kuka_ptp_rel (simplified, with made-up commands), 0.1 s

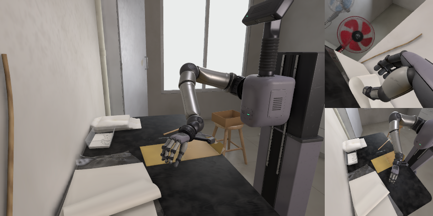R joints 110 6 51 104 -11 45 -44, 505 207 90, 44 48 -76, 55 52 65, 37, tips 13 14 104, 18 64 105, 3 64 105, -10 64 102. Torso joints 636. Camera 635 764 439, -16 -95 -28, -98 17 -1

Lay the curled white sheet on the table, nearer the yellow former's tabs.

PTP_REL {A1 0.03, A2 0.08, A3 -0.11, A4 -0.02, A5 0.30, A6 0.24, A7 -0.29}
GRIP(37.4)
